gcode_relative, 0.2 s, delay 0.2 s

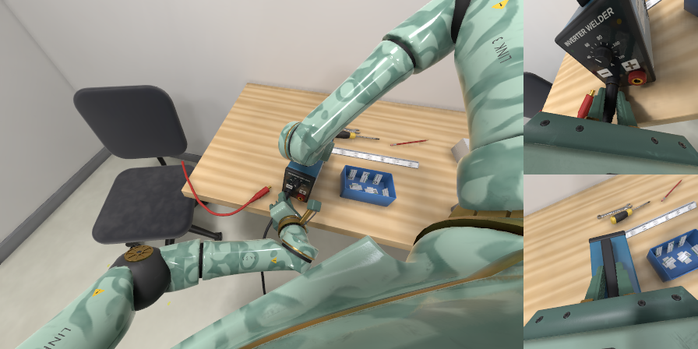R 421 -351 1007, 43 -60 -67, -81 -58 0, 20. L 363 -235 883, 81 -39 -45, -59 -42 -69, 20. Camera 121 -34 1406, 55 -27 -79, -45 -90 0

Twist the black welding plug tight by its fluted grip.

T1 G91 G1 X0.0 Y0.0 Z0.0 A0.0 B0.0 C0.0 S0.0
T2 G91 G1 X0.0 Y0.0 Z0.0 A0.0 B0.0 C0.0 S0.2
